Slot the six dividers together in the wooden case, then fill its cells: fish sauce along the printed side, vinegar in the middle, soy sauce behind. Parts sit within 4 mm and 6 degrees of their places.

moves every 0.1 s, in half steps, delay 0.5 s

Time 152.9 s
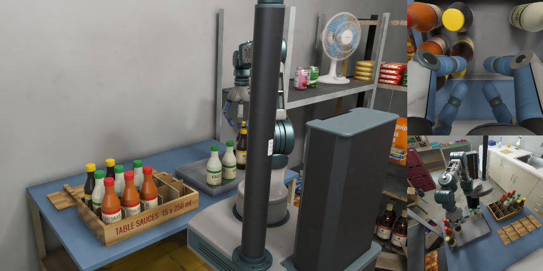C519 R540598588500600499400500508041t500470657i530500657m500530657r471500657e551521519

hold
R498516499
R498534499
R498548499
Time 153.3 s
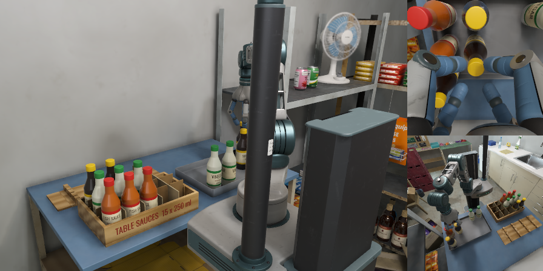C519 R544599592500600499400500508041t500470657i530500657m500530657r471500657e552522522

R498552499t500505500i495500500m500495500r506500500
R501538498t500512500i489500500m500489500r511500500
R501518498i489500500m500489500
R500506500t500507497i489500495m500488495r512500495
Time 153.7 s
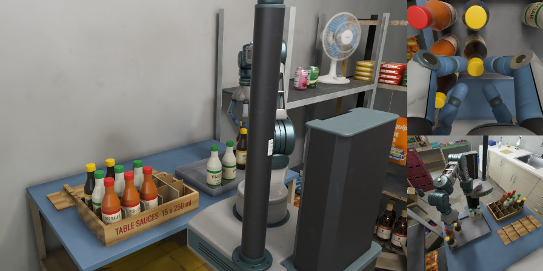C519 R544600592500600500400500508041t500470657i530500657m500530657r471500657e552522522

R500502500t500515490i476500485m500475485r525500484
Rt500523485i465500476m500465475r536500475
Rt500524485i464500474m500464474r537500473
Rt500525484i462500472m500462471r539500471
